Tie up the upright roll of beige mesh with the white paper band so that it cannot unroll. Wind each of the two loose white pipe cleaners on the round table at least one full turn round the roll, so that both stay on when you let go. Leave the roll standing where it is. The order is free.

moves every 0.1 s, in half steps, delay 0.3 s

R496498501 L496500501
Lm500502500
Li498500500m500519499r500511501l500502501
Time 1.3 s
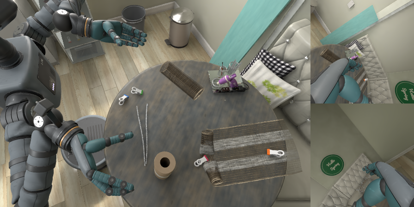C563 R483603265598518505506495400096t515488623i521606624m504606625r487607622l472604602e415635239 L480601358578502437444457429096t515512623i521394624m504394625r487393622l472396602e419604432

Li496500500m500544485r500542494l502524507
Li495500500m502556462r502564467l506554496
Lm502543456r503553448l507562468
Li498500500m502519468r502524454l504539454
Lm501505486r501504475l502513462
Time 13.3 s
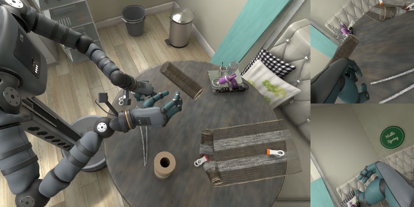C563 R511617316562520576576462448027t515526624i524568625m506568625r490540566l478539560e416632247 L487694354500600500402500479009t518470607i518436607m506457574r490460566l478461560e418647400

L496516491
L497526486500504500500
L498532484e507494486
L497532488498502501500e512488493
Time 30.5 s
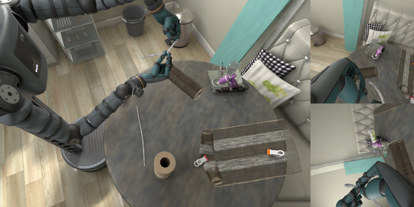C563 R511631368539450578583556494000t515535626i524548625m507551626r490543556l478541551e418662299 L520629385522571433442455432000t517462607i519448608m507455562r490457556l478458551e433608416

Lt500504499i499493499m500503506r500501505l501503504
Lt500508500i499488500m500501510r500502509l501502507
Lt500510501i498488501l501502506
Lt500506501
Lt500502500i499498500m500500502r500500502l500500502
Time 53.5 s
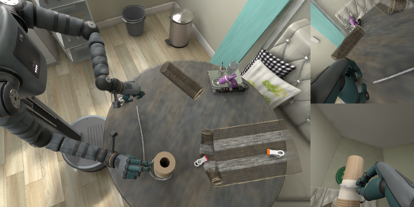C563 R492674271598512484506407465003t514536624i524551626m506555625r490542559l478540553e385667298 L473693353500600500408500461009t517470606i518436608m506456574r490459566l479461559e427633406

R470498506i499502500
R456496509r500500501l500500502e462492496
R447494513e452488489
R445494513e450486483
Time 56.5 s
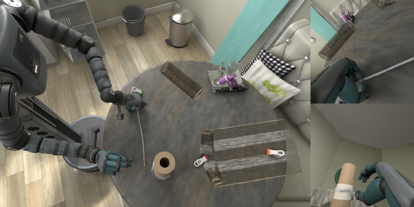C563 R473673275598512484506407464028t515526624i524568626m507568625r490540566l478539559e367662294 L475708346500600500407500462004t517467607i518439608m506456574r490459566l479461559e421644396

Lt500498500i501505500
L496500501t500497500i501505500
Lt500497500i500505499
Lt500496500i500505499
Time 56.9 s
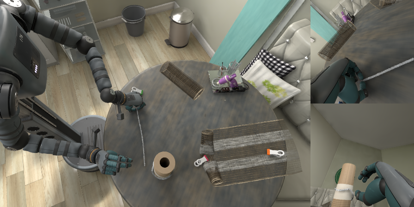C563 R473673275598512484506407464028t515526624i524568626m507568625r490540566l478539559e367662294 L475708346500600500407500462000t517465606i519445608m506456574r490459566l479461559e421644396

Lt500495499i501505498
Lt500499499i500502499
Lt501494496i502506496m500500499r500500499l500500499
Lt501490494i502510493m500500497r500500497l500500497
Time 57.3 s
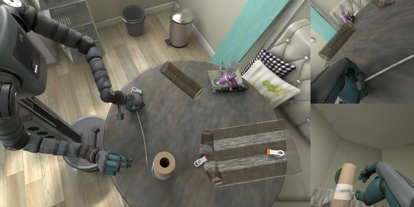C563 R473673275598512484506407464028t515526624i524568626m507568625r490540566l478539559e367662294 L475708346500600500407500462000t517463607i519448609m506456574r490459566l479461559e421644396

Lt501486492i502512491l501500497
Lm500500497r500500497
Lm500500497r500500497l501499498
Lm500500497l501499498
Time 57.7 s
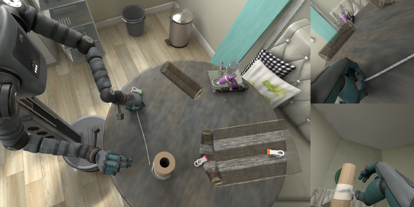C563 R473673275598512484506407464028t515526624i524568626m507568625r490540566l478539559e367662294 L475708347500600500407500462000t518463607i520448609m506456573r490459565l478461559e421644396

Lm500500497r500500497l500500498
Lm500500497r500500497l500500498
Lm500500497l500500498
Lm500500497r500499497l500499498
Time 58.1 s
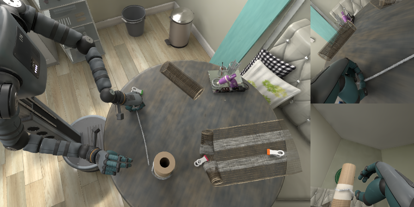C563 R473673275598512484506407464028t515526624i524568626m507568625r490540566l478539559e367662294 L475708346500600500407500462000t518463607i520448608m506456568r490459561l479460555e421644396

Lm500500497l500499498
Lm500499498
Lr499499499l500499499
R498492501505494502500 L498492501500502500500m500499499
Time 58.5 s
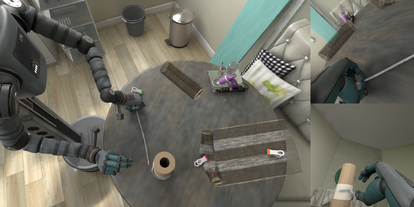C563 R473673275598512484506407464028t515526624i524568626m507568625r490540566l478539559e367662294 L475708346500600500407500462000t518463607i520448608m506456565r490459558l479460552e421644396

R501478502512486508500e481484469 L499478503r499498499
R503458503520478513500e468472446 L501456504501506502500
R507442506528468521500e464466441 L504440505500510504500
R511434511530464527500e467466449 L506432509499512507500
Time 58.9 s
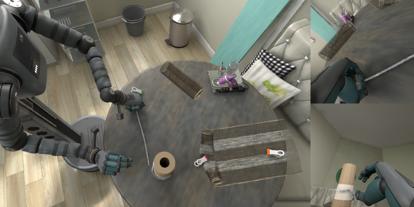C563 R473672275598514487509408462028t515526624i524568626m507568625r490540566l478539559e366661294 L475707346500600500407500463000t518463607i520448609m506455563r490458556l478458551e421644396

R512432515528462528500m500499500e479472459 L510428513499516507500
R516432519526462528500e497486475 L516428517499520507500
R519434525523460532500e517504489 L518430519497522508500
R519438531520460535500e541518484 L520432522496524506500
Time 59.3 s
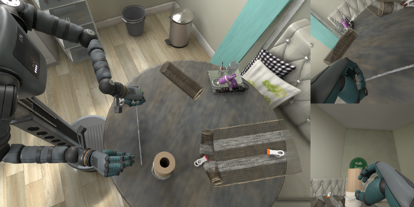C563 R476660278594531516535421449028t515526624i524568626m507568625r490540566l478539559e359654282 L476694348496600500405496470000t518463607i520448609m506455563r490457556l478458551e424639401

R520444533519462536500e562518462 L521434526495526504500
R520452535516464539500 L522436528493528503500
R521454541512462541500 L524438529491528499500
R522462545511464543500 L525442531491528495500
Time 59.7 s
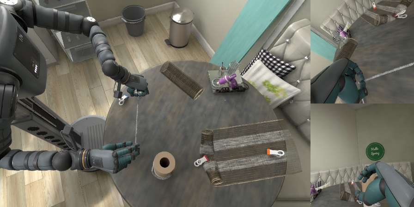C563 R480646285574546548567443452027t515526624i524568626m506568625r490540566l478539559e362654277 L480678352491600499401491488000t518463607i520448609m506455563r490457556l478458551e428631409

R523468551507468545500 L526446533493528492500
R523474558503470546500e620446435 L527450535492526490500
R524482561501470547500 L527454536491524488500
R521488558500476543500 L524460533492522486500
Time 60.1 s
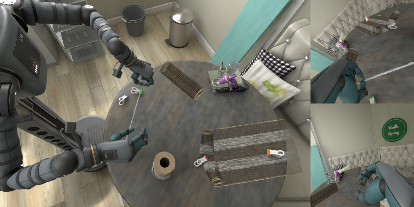C563 R484637295540559570592472471027t515526624i524568626m506567625r490540566l478539559e382651260 L486665358492600495401493510000t518463607i520448609m506455563r490457556l478458551e427624418

R516494550498484538500 L517470528494518485500
R511498545496488534500 L513476523495516487500
R511502543495488532500 L513478521497514488500
R512504541497492531500 L515480522497512488500
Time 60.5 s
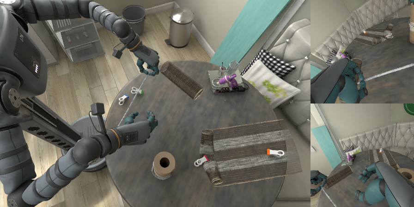C563 R488634308504566575599505490027t515526624i524568626m506567625r490540566l478539559e407637247 L493655365500599490404503528000t518463607i520448609m506455563r490457556l478458551e425620426

R512504541497496531500 L514482520495512487500
R511506545495494532500 L513482521497512486500
R512512558494496539500 L516480524497514482500
R514516568493500548500 L520476529496516478500
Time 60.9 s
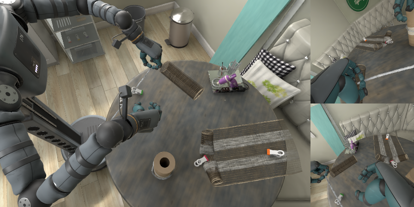C563 R490635316481566573595531497027t515526624i524568626m506567625r490540566l478539559e423624247 L497651370508599487408513538000t518463607i520448609m506455563r490457556l478458551e422619430

R514520572493504552500 L520478533496518478500
R511524571495508553500 L520478533497518475500
R508528568495514553500 L518480529498516473500
R504530565497518551500 L517480528500516472500
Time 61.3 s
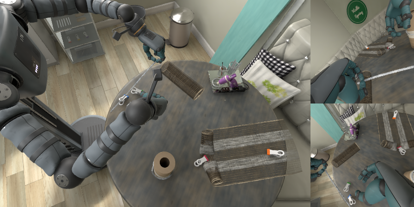C563 R493638329459559570580561496027t515526624i524568626m506567625r490540566l478539559e440625261 L502646375521596482416527548000t518463607i520448609m506455563r490457556l478458551e419619434

R501530562498522548500 L518480529501516470500
R498532561500524548500 L518480529502516467500
R495528552500524539500 L517482526504518466500
R493522542501522530500 L513482523504516466500
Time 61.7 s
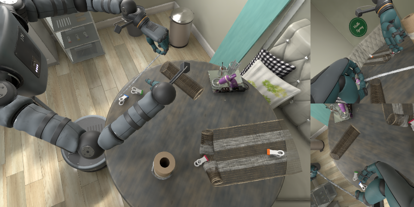C563 R495644344446541574548587487027t515526624i524568626m506567625r490540566l478539559e452625279 L508641381537590477430543557000t518463607i520448609m506455563r490457556l478458551e416621437

R491514527501514519500 L509486516503514471500
R491506514502508510500 L504490509503510480500
R493502505 L501494504502506488500
hold
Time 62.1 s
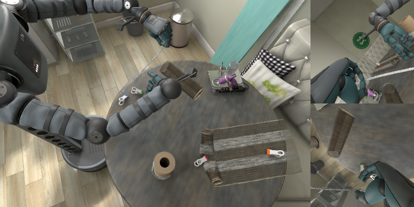C563 R494649356450526582519597482027t515526624i524568626m506567625r490540566l478539559e454626290 L512637387555579473450557565000t518463607i520448609m506455563r490457556l478458551e414624437

hold
hold
hold
hold
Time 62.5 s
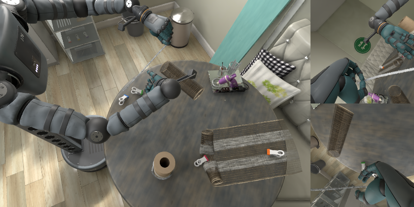C563 R494650357451524584516597482027t515526624i524568626m506567625r490540566l478539559e454628291 L513636388560575472457560568000t518463607i520448609m506455563r490457556l478458551e413627436

L495498498
R495500498
hold
hold
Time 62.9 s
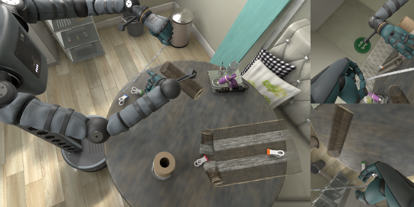C563 R494650357451524584516597482027t515526624i524568626m506567625r490540566l478539559e454628291 L513636388560575472457560568000t518463607i520448609m506455563r490457556l478458551e413627436

hold
hold
hold
hold
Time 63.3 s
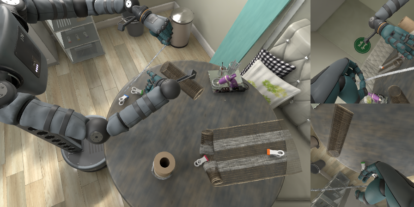C563 R494650357451524584516597482027t515526624i524568626m506567625r490540566l478539559e453628291 L513636388560575472457560568000t518463607i520448609m506455563r490457556l478458551e413627436

hold
hold
hold
hold
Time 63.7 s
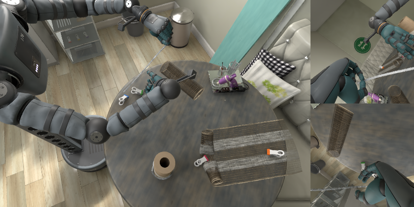C563 R494650357451524584516597482027t515526624i524568626m506567625r490540566l478539559e453628291 L513636388560575472457560568000t518463607i520448609m506455563r490457556l478458551e413627436

hold
hold
hold
hold
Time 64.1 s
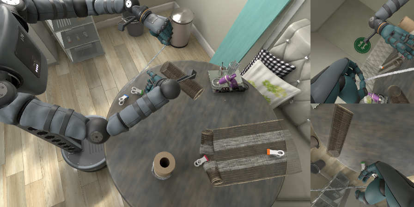C563 R494650357451524584516597482027t515526624i524568626m506567625r490540566l478539559e453628291 L513636388560575472457560568000t518463607i520448609m506455563r490457556l478458551e413627436

hold
hold
hold
R496500512501500497500
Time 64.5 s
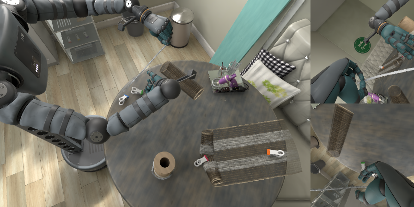C563 R494650357451524584516597482027t515526624i524568626m506567625r490540566l478539559e453628291 L513636388560575472457560568000t518463607i520448609m506455563r490457556l478458551e413627436

R493502526503500492500
R488506539505500491500
R484508547505500491500
R483510543503500492500
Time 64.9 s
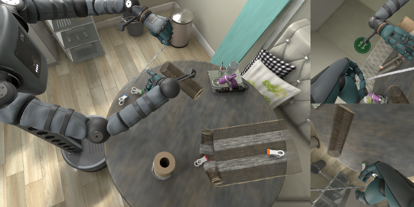C563 R494650358451524584517597482027t515526624i524568626m506567625r490540566l478539559e454628291 L513636388560575472457560568000t518463607i520448609m506455563r490457556l478458551e413627436

R482508535
R484506524
R487504516
R490502508
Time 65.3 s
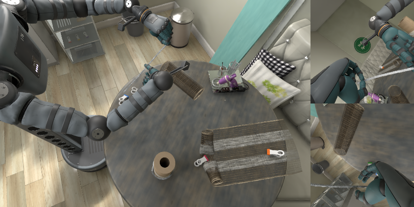C563 R491652368452524584523596486027t515526624i524568626m506567625r490540566l478539559e452631294 L513636388560575472457560568000t518463607i520448609m506455563r490457556l478458551e413627436

hold
R497498499
hold
hold
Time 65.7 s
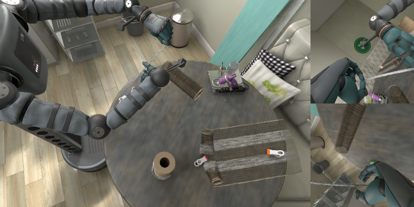C563 R489653371452524585523596485027t515526624i524568626m506567625r490540566l478539559e452633296 L513636388560575472457560568000t518463607i520448609m506455563r490457556l478458551e413627436

hold
Rt500501500i500498500m500499500
Rt500505500i500494500m500496500
hold
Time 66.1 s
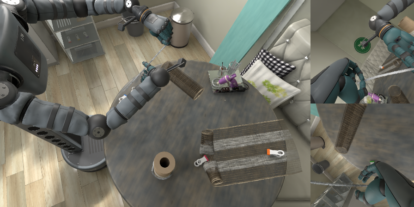C563 R489653371452524585523596485027t515526624i524568626m506567625r490540566l478539559e452633296 L513636388560575472457560568000t518463607i520448609m506455563r490457556l478458551e413627436

Rt500505500i500494500m500496500
Rt500504500i500494500m500496500
Rt500504500i500494500m500496500
Rt500504500i500494499m500495500
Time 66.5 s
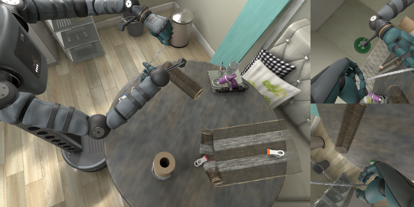C563 R489653371452524585523596485019t515530624i524563626m506564625r490540566l478539559e452633296 L513636388560575472457560568000t518463607i520448609m506455563r490457556l478458551e413627436

Rt500504500i500494499m500495500
Rt500504500i500494500m500495500
Rt500504500m500495500
Rt500505500i500495500m500495500
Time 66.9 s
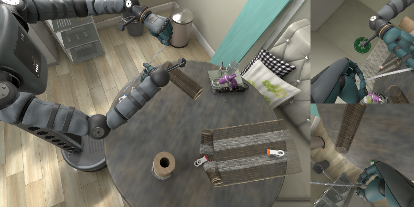C563 R489653371452524585523596485010t515534624i524557626m506560625r490540566l478539559e452633296 L513636388560575472457560568000t518463607i520448609m506455563r490457556l478458551e413627436

Rt500505500i500495499m500495500
Rt500506500m500494500
Rt500503499m500493499
Rt500507498m499497498
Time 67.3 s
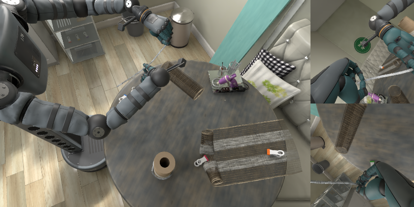C563 R489653371452524585523596485001t515537625i524551626m507554626r490540566l478539559e452633296 L513636388560575472457560568000t518463607i520448609m506455563r490457556l478458551e413627436

Rt500513496i498494498m499495497r500500499l500500499
Rt501518495i497492497m499494496r500500497l501500497
Rt501519494i497491497m499492496
Rr500500497
